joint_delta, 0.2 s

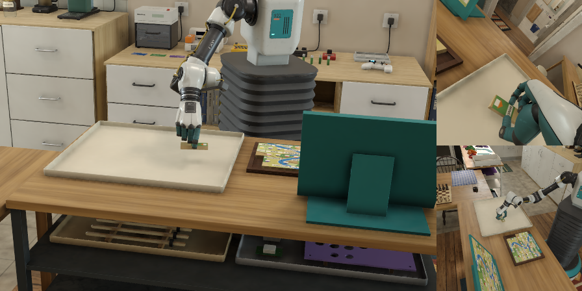R joints 23 36 95 26 -78 17, 534 -456 53, -2 0 -100, 96 -27 -2, 13, tips 18 27 107, 18 65 109, 6 45 63, -10 43 56, -22 42 51. Torso joints 282. Base. Camera 2205 -920 708, -89 29 -35, 30 95 3

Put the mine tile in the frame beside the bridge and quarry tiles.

R533474489583494329487t500508496i501489494m500500500r500500500l501500500 B500500500
